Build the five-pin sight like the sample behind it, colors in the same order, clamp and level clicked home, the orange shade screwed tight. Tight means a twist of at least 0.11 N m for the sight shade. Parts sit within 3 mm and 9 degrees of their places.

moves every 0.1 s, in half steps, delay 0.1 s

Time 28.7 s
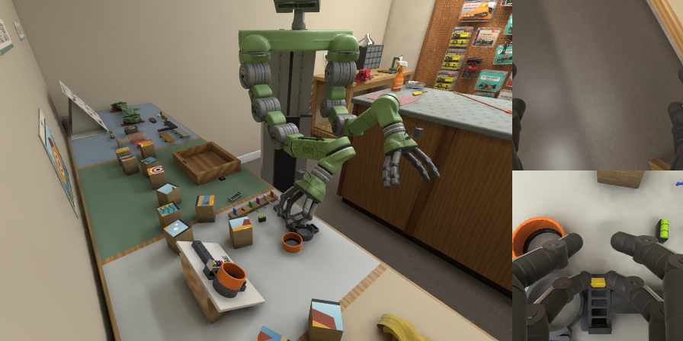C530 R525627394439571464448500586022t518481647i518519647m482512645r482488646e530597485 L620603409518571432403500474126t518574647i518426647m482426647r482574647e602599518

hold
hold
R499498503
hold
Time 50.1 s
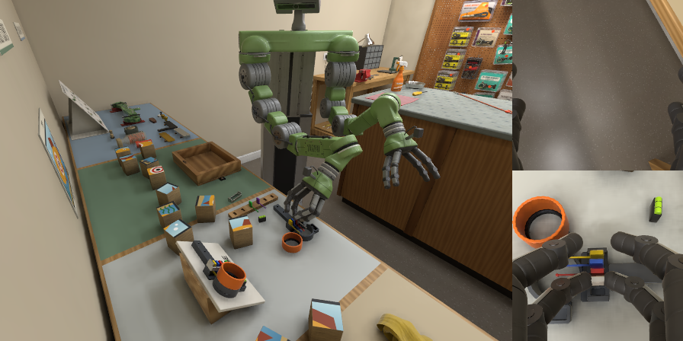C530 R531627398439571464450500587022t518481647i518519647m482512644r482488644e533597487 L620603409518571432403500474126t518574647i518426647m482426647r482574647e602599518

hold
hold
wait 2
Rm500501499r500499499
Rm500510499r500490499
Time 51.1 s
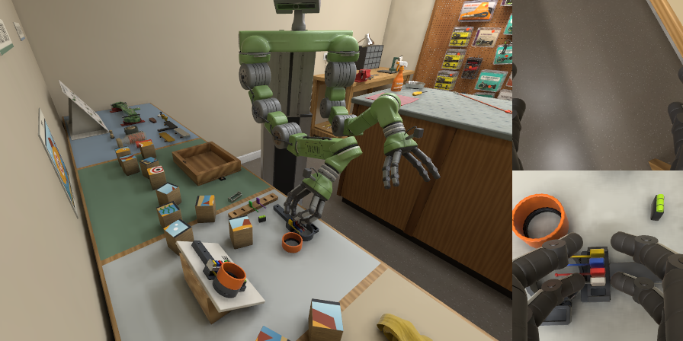C530 R531628398439571464450500587022t518481647i518519647m482520642r482479642e533597487 L620603409518571432403500474126t518574647i518426647m482426647r482574647e602599518

Rm500497503r500504503
Rm500497503r500503503
Rr500502502
hold
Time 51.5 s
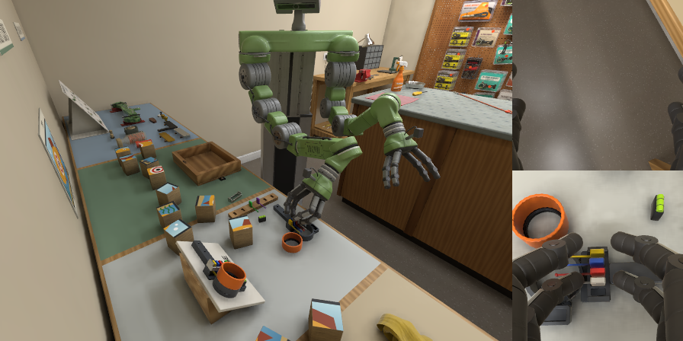C530 R531628398439571464450500587022t518481647i518519647m482520646r482480645e533597487 L620603409518571432403500474126t518574647i518426647m482426647r482574647e602599518

hold
hold
R497482504
R490464507500498500500
R460454524500496500500
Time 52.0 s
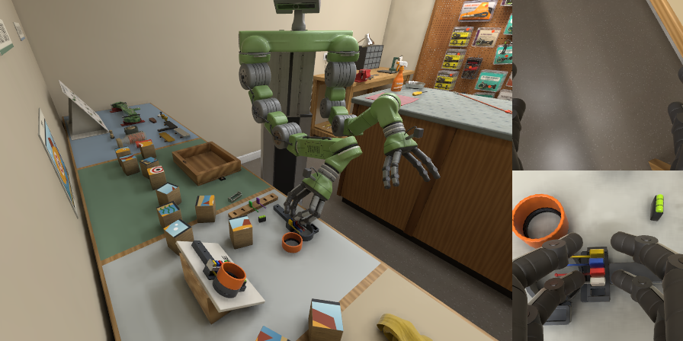C530 R531627398439571464450500587022t518481647i518519647m482520647r482480646e533597487 L620603409518571432403500474126t518574647i518426647m482426647r482574647e602599518

R425460543500494500500
R404472555500492500500
R395486559501492502500
R395502559501494502500e443556552 Le501498497
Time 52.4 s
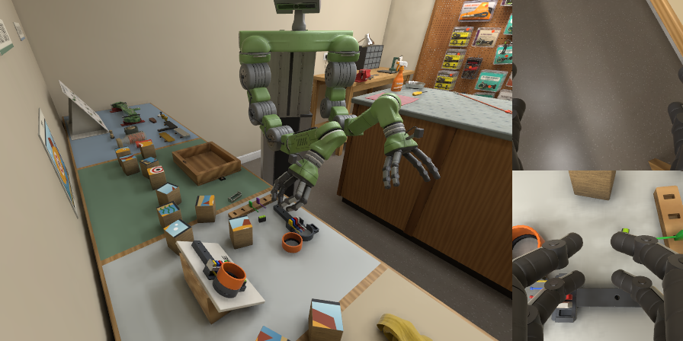C530 R519619405441571461446501584022t518481647i518519647m482520647r482480646e525604494 L620603409518571432403500474126t518574647i518426647m482426647r482574647e602599518

R398514556501494502500
R416530547501494502500
R438538537501496502500
R466536521
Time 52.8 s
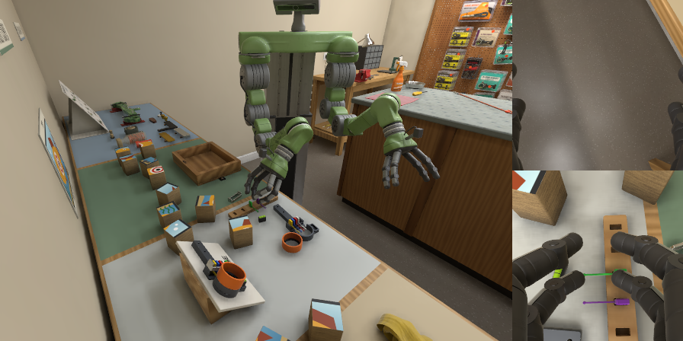C530 R499621416443571458441501581022t518481647i518519647m482520647r482480646e514615506 L620603409518571432403500474126t518574647i518426647m482426647r482574647e602598518

R488526508
hold
R501504502
hold
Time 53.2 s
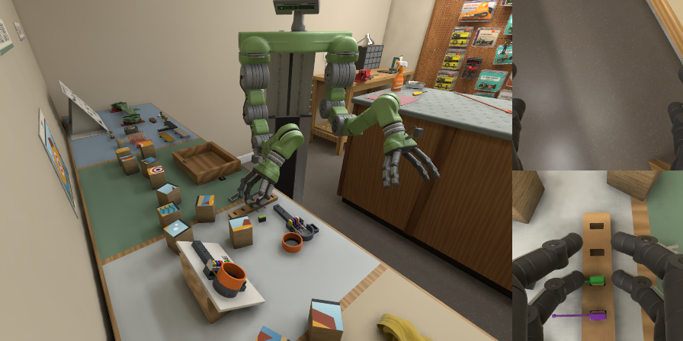C530 R495627418443570458441500581022t518481647i518519647m482520647r482480646e511619510 L620603409518571432403500474126t518574647i518426647m482426647r482574647e602598518

hold
Rm500491500r500509500
Rm500480492r500520492
Rm500480492r500520492
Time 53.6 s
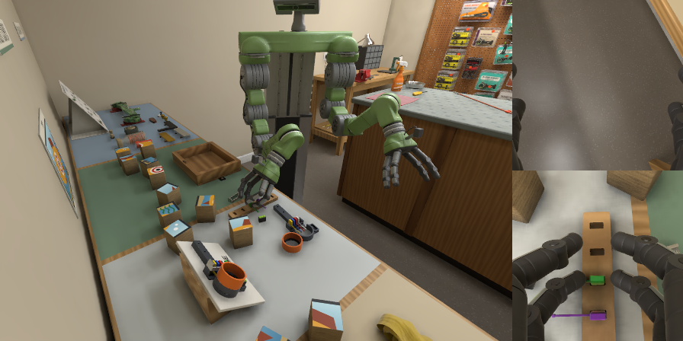C530 R495627418443570458441500581022t518481647i518519647m482517647r482483647e511619510 L620603409518571432403500474126t518574647i518426647m482426647r482574647e602599518

Rm500481491r500519491
Rm500481491r500519491
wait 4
R501484502e501486497
R504466500
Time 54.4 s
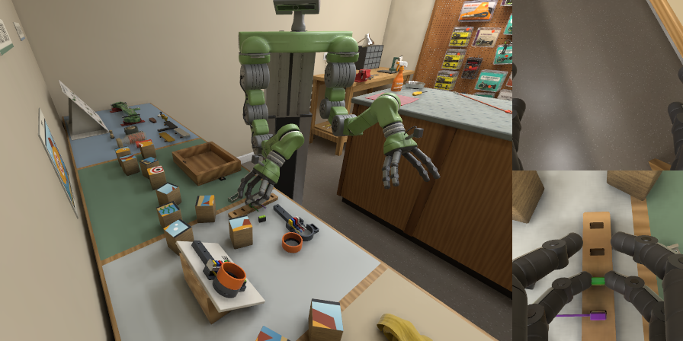C530 R495627418443570458441500581022t518481647i518519647m482512645r482488645e511619510 L620603409518571432403500474126t518574647i518426647m482426647r482574647e602599518

R524452491500502500500
R550448478
R572454465500504500500
R585466459500506500500
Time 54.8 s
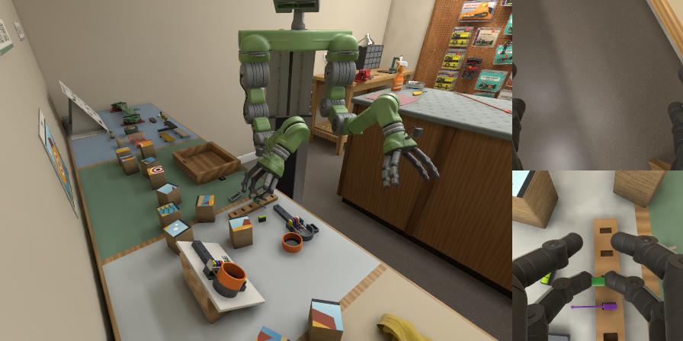C530 R500619416442570459442500581022t518481647i518519647m482512645r482488645e514613505 L620603409518570431403500474126t518574647i518426647m482426647r482574647e602598519

R590482457500506500500
R593490458499506498500
R593498458499504498500
R589502459499504498500
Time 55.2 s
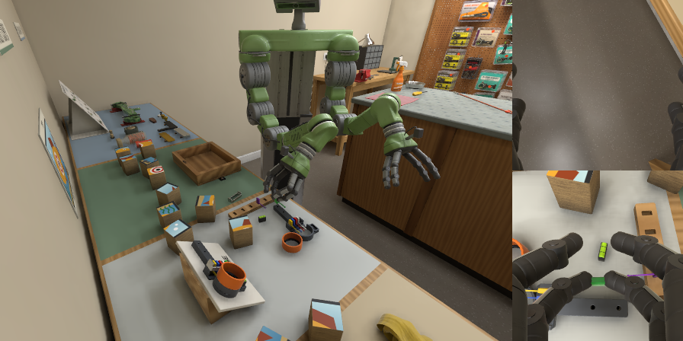C530 R520614405440571462446499584022t518481647i518519647m482512645r482488645e528599491 L620603409518571432403500474126t518574647i518426647m482426647r482574647e602598519

R568528470499504498500
R544550481497504499500
R519552493
R504532498499500498500
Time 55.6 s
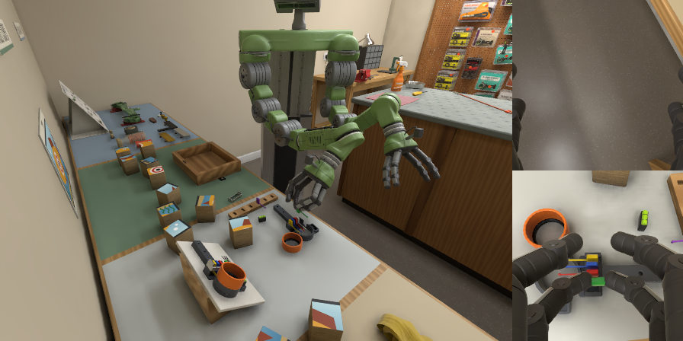C530 R533620399438570464449499586022t518481647i518519647m482512645r482488645e534595487 L620603409518571432403500474126t518574647i518426647m482426647r482574647e602598519

R496514502
hold
hold
R499500503
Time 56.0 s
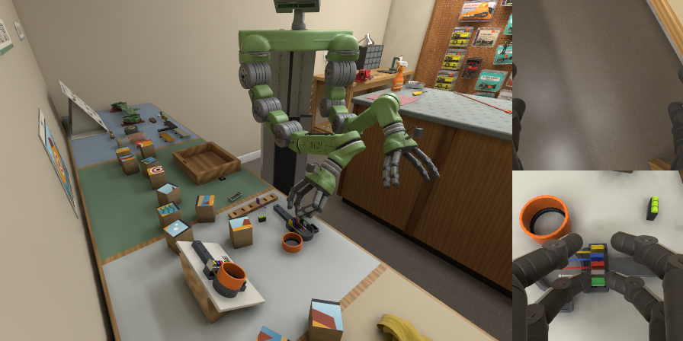C530 R533624399439570464449500586022t518481647i518519647m482512645r482488645e534596487 L620603409518570431403500474126t518574647i518426647m482426647r482574647e602598519

hold
R499500503500498500500
R496500502500496500500
R496504502
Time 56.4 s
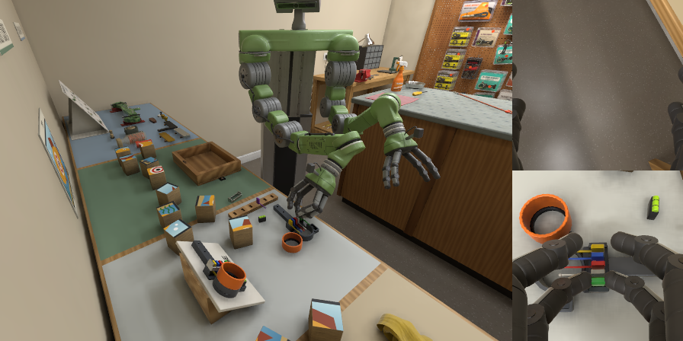C530 R533624399439571464449500586022t518481647i518519647m482512645r482488645e534596487 L620603409518571432403500474126t518574647i518426647m482426647r482574647e602598519

R496508502
R499508503
R499508503
R499510503
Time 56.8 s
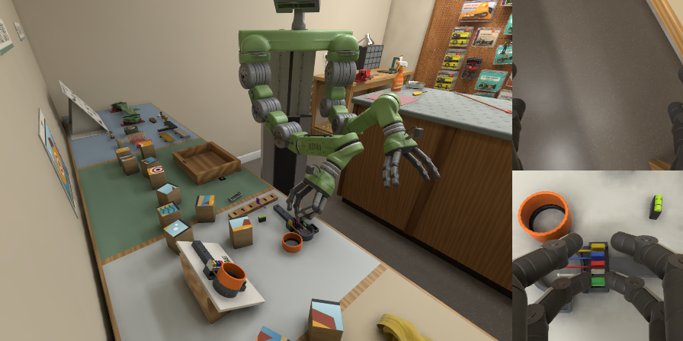C530 R533626399440570463447500585022t518481647i518519647m482512645r482488645e533597488 L620603409518571432403500474126t518574647i518426647m482426647r482574647e602598519

R498510501
hold
hold
hold
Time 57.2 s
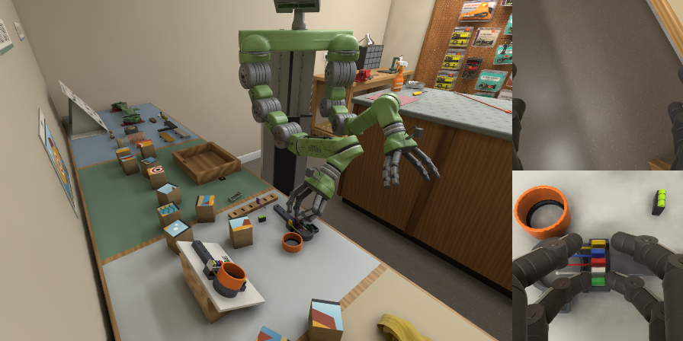C530 R533628399440571463448500585022t518481647i518519647m482512645r482488645e533598488 L620603409518571432403500474126t518574647i518426647m482426647r482574647e602598519

hold
Rm500502499r500498499
Rm500510499r500490499
Rm500509498r500491498
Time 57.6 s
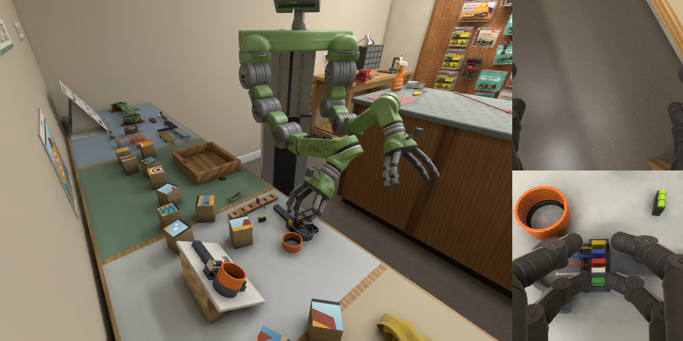C530 R533628399440571463448500585022t518481647i518519647m482513645r482488645e533598488 L620603409518571432403500474126t518574647i518426647m482426647r482574647e602598519

Rm500509498r500491498
Rm500504501r500496501
Rm500500503r500500503
Rm500498503r500502503
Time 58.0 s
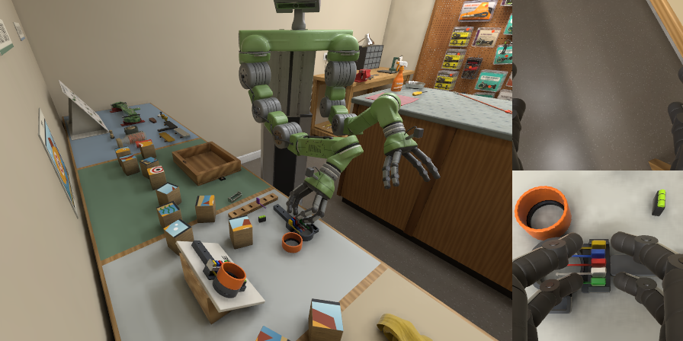C530 R533628399440571463448500585022t518481647i518519647m482522643r482478643e533598488 L620603409518571432403500474126t518574647i518426647m482426647r482574647e602598519

Rm500497502r500503502
hold
hold
hold
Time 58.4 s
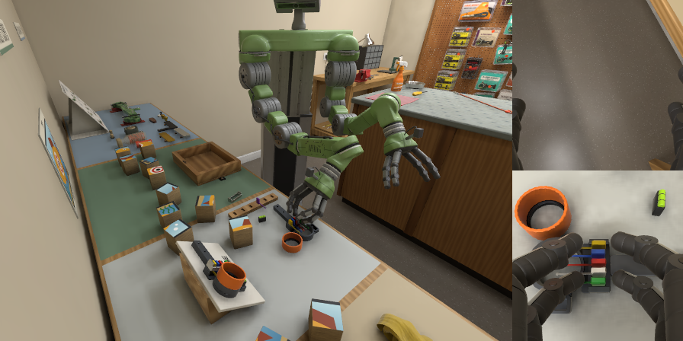C530 R533628399440571463448500585022t518481647i518519647m482520646r482480646e533598488 L620603409518571432403500474126t518574647i518426647m482426647r482574647e602598519

hold
hold
R499486503 L522508509500478500500t500499500i500501500m500501500r500499500
R499470503 L549518514500452500500t500493500i500507500m500507500r500493500
